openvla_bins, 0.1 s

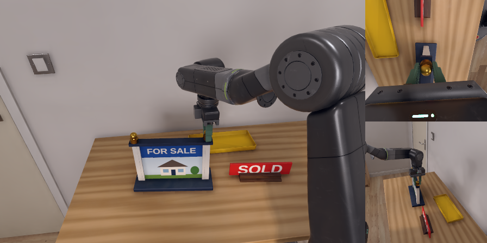R 85 46 770, 3 84 54, 11 53 -84, 29. Camera 682, -3 -84 -54

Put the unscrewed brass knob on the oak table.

128 128 128 127 94 107 3
